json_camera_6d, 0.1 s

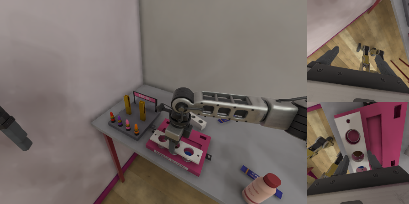R 85 162 492, 0 80 60, 53 -51 68, 54. L -341 99 268, 0 80 60, 98 -12 16, 110. Base. Camera 493, 0 -80 -60
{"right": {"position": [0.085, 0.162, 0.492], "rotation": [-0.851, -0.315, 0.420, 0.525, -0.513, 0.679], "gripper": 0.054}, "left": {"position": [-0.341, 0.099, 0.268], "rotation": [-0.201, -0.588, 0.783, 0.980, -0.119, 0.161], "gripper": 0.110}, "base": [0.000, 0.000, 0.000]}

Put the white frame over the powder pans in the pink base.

{"right": {"position": [0.085, 0.165, 0.494], "rotation": [-0.851, -0.317, 0.418, 0.524, -0.512, 0.680], "gripper": 0.044}, "left": {"position": [-0.341, 0.099, 0.268], "rotation": [-0.199, -0.589, 0.783, 0.980, -0.119, 0.160], "gripper": 0.110}, "base": [0.000, 0.000, 0.000]}
